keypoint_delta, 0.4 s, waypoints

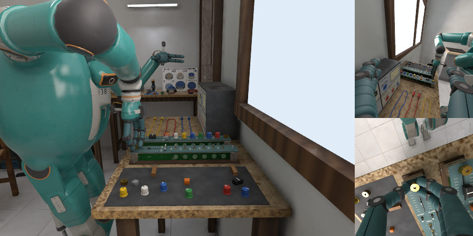R -145 256 658, 1 100 0, 29 0 96, 12, tips 0 -15 146, 12 14 147, -12 14 147. L -48 -25 1102, 28 7 -96, -96 -4 -28, 126, tips 0 75 145, 12 -74 147, -12 -74 147. Base. Camera 314, 0 25 97, 100 2 0

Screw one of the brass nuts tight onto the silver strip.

R499500501494501517507501481t500505499i500495498m500494499 L500500500
